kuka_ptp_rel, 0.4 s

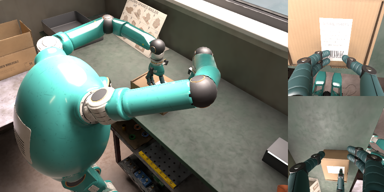R joints 120 79 -104 106 -67 64 37, 489 -237 196, 12 19 -97, -99 -10 -14, 57, tips 0 -37 146, 12 36 147, -12 37 147. L joints 104 33 -80 90 -86 84 -6, 457 -15 112, 0 0 -100, 9 -100 0, 29, tips 0 24 145, 12 -23 147, -12 -23 147. Torso joints 463. Base. Camera -275 -849 982, 47 60 -64, 79 -62 0

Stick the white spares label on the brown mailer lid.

R: PTP_REL {A1 -0.06, A2 -0.12, A3 -0.01, A4 -0.16, A5 0.04, A6 -0.01, A7 -0.06}
L: PTP_REL {A1 -0.69, A2 -3.50, A3 -0.70, A4 -4.98, A5 -0.94, A6 -0.81, A7 -1.71}
L: GRIP(29.8)
